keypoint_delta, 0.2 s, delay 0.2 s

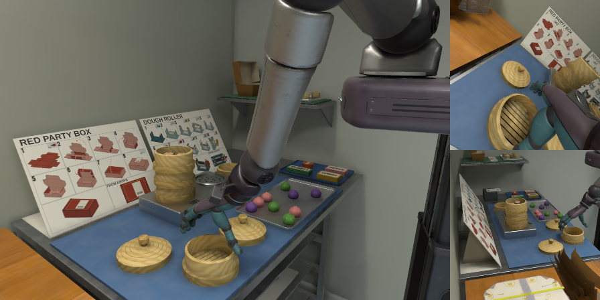R -32 391 639, 0 100 0, -81 0 59, 96, tips 15 -32 111, 21 123 113, 4 124 113, -12 124 110, -28 117 92. Base. Camera 471, 0 26 97, 100 -1 0

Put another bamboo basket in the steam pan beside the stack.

R499528500t500504503i500491507m500492507r500491507l500493506
